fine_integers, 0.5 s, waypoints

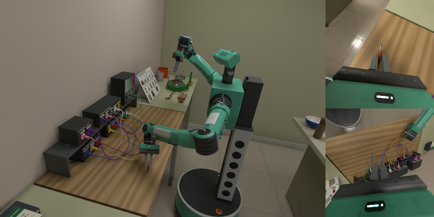R 410 92 453, 15 34 -93, 0 94 35, 5. L 401 616 41, -21 67 -71, 95 30 1, 12. Base. Camera 157 1436 785, 21 -89 -42, -96 -26 8
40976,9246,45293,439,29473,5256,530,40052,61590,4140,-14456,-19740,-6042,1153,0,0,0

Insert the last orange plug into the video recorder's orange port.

40967,9182,45254,345,29526,5069,765,44474,52792,13619,-19009,-16423,-7983,0,-3,-6,-1
